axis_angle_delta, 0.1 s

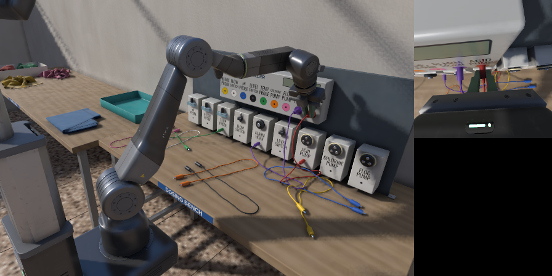R 717 -232 263, 51 1 -86, 0 -100 -1, 13. Base. Camera -240 -637 615, 65 63 -43, 70 -71 1

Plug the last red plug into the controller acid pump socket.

position: 0.1 -0.1 -0.2; rotation: -0.38 -0.93 0.01 0.9; gripper: 3.0
base: 0.1 0.0 0.0
